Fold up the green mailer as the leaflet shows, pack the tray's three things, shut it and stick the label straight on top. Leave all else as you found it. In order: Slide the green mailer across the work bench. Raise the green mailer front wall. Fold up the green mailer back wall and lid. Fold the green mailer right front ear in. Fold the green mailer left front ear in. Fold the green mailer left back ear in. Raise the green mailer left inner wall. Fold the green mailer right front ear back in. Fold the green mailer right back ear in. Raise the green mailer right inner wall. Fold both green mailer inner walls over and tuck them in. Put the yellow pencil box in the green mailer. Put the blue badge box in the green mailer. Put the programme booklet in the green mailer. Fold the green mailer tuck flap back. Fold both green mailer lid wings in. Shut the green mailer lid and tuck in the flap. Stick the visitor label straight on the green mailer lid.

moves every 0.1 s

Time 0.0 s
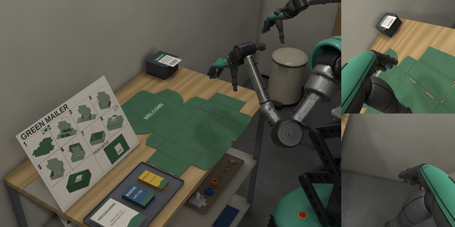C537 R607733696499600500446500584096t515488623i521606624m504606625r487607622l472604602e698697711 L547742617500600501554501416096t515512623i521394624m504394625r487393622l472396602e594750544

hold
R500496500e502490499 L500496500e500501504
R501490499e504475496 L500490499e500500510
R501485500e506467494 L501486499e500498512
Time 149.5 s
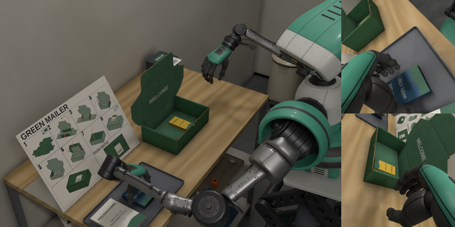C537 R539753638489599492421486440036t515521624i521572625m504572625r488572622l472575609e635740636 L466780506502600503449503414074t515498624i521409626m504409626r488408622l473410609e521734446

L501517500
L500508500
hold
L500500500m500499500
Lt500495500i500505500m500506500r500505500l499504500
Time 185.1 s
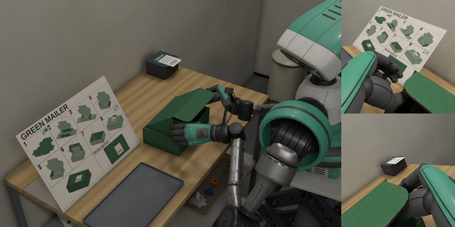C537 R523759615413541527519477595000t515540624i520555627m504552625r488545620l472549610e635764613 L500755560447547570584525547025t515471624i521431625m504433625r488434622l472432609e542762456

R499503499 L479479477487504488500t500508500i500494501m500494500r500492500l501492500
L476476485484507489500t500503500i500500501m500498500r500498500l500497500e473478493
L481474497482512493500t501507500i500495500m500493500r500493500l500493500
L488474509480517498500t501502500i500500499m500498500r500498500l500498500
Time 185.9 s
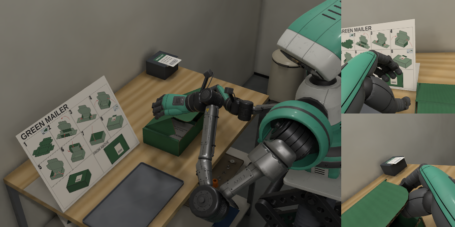C537 R523759615413542527519477595000t515540624i521556627m505552625r488545621l472549610e635764612 L490734561480586547596527490048t515484624i521421625m504421625r488421622l472419610e521745461

L505482525482522504500t500506500i500495500m500495500r500495500l500495500e478479527
L514487529484521506500t500502500i500499500m500499500r500499500l500499500e484484529
L524493535488521508500t500504500i500497500m500497500r500497500l500497500e490490531
L532498539491520510500t500502500e494494532
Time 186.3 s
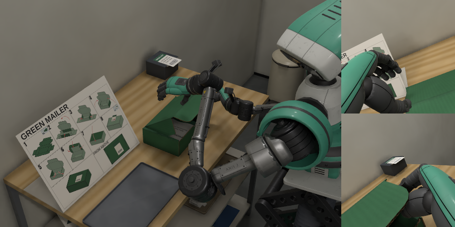C537 R523759615413542527519477595000t515540624i521556627m505552625r488545621l472549610e635764612 L496730572485593534587529459054t515488624i521419625m504419625r488418622l472416610e514738474

L534502539492519510500t500502500i500498500m500498500r500498500l500498500e496496533
L533504538493517509500e499496532
L529508535494514507500e501498530
L525509531496510506500
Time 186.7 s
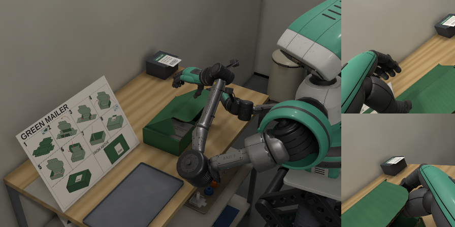C537 R523759615413542527519477595000t515541624i521556627m505552625r488545621l472549610e635764612 L511732590480594528568534435057t515489624i521417625m504417625r488417622l472414609e513736488

L522511527497507505500
L519511524497504504500
L511507515
hold
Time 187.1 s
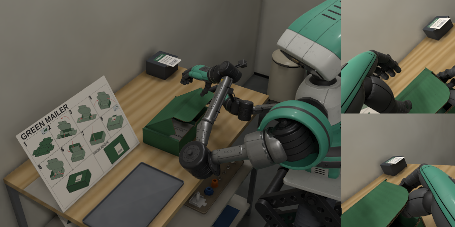C537 R523759615413542527519477596000t515540624i521556627m505552625r488545621l472549610e635764612 L517736598477594525563534430057t515489624i521417625m504417625r488417622l472414609e515736497

Ri498476489m500501500r500499499 L500501500
hold
Rt496515494i499482493
R501502498500498499500t498505498i499494498m500499500 L500502499
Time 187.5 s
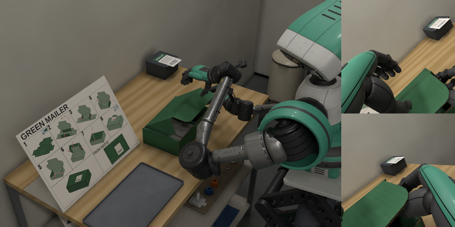C537 R523759615413542527519477596000t516540624i522556627m505553625r488545620l472549610e635764612 L517736598477594525563534430057t515489624i521417625m504417625r488417622l472414609e515737497

R503501497501497498500t499499500i499501500m500501500r500501501l500501500 L500505497
R503500496501497498500t498498500i499501500r500502501l500502500 L501507496
R503500496501497499500t498500500i499499500m500501500r500501500l500501500 L502506497
R503500497t499500500i499499500m500501500r500501500l500501500 L502506497
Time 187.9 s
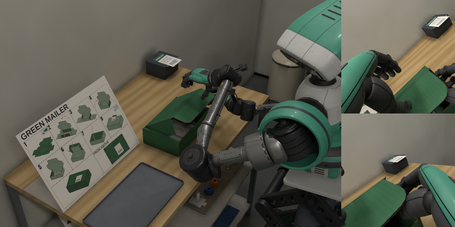C537 R524760613413543524514476596003t516539625i522560628m505554625r488546621l472551610e637763613 L518739597477594525563534430057t515489624i521417625m504417625r488417622l472414609e515738496

R504500498501499500500t499498500i499500499m500502500r500503500l500503500 L501506498
R507498496501499500500t499491500i499506498m500508500r500514502l499511500 L501504498
R511496493501498499500t499497499i499503498m500502500r500507500l500505500
R517493491501497499500t500495500i500506496m500505501r500510500l500509500e512495507
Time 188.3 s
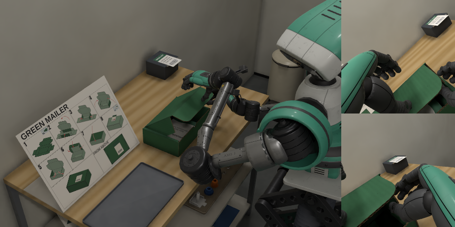C537 R528759611413544522512474596012t515534624i520562626m505558625r488555622l472558610e640763614 L518740596477594525563534430057t515489624i521417625m504417625r488417622l472414609e515739494

R522492492501497498500t500499500i500500498m500501500l501505500e517492510 L500500500
R524494502500497496500t500493500i501504500m499508500r500511500l499509500e522487513
R523496515498498494500t500496500i500500501m499504500r500506500l501505500e526481517
R521499530496498492500t500491500i500506500m500509500r500509500l501508500e528473523
